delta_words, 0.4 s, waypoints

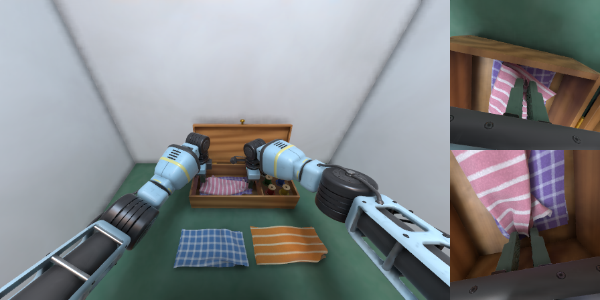R 119 568 465, 0 100 -1, 0 1 100, 18. L -100 534 467, 0 100 3, 1 -3 100, 8. Base. Head 0 38. Camera 609, 0 62 79, 100 0 0

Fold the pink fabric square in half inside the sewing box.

R right 4 away 2 L right 0 close 2 B500500500 E499500
